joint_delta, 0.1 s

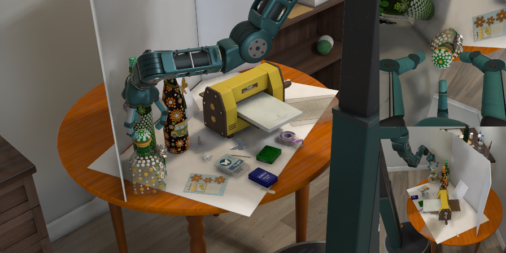R joints -69 29 67 -48 -84 -102, 349 412 213, 15 -2 -99, -98 15 -16, 71, tips 0 -44 153, 38 22 152, -38 22 152. Torso joints 840. Camera -858 1169 1074, 68 -52 -53, -64 -76 -8

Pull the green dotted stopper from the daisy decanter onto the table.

R508506451497535528491t500505500i496498500m504498500
